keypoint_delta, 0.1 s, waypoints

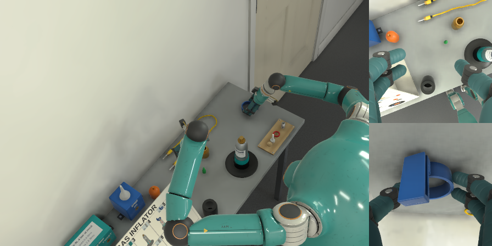R 125 1614 1288, -47 87 17, -35 0 -94, 56, tips 0 -39 146, 12 35 147, -12 35 147. L -121 1314 870, -18 92 34, 89 0 46, 62, tips 0 40 146, 12 -39 147, -12 -39 147. Base. Camera 1637, -9 80 60, 99 11 0

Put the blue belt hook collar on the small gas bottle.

R500500500494500485506501516t500509499i500496499m500495499 L500500500504500502495499499t500500500i500499500m500500500 B500500500
